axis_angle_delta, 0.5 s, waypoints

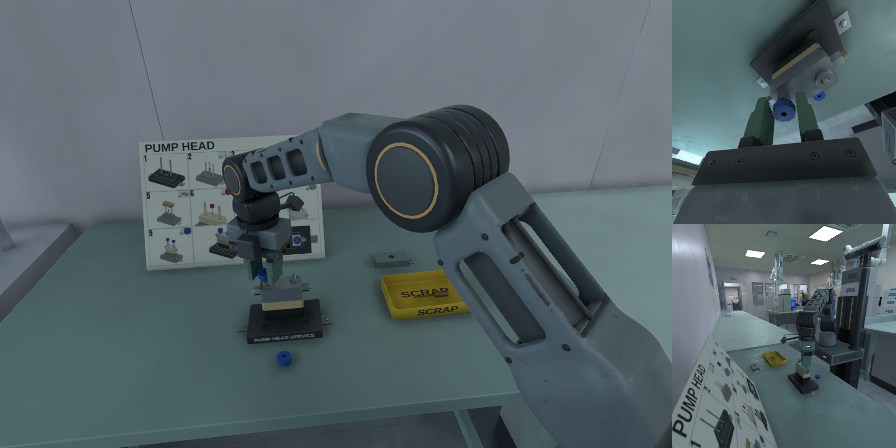R 483 362 130, 0 1 -100, -39 -92 -1, 30. Base. Camera -86 253 544, 87 -3 -49, -5 -100 -2

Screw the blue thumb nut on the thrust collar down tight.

position: 0.0 0.0 0.0; rotation: -0.02 0.02 1.00 1.8; gripper: 0.0
base: 0.0 0.0 0.0
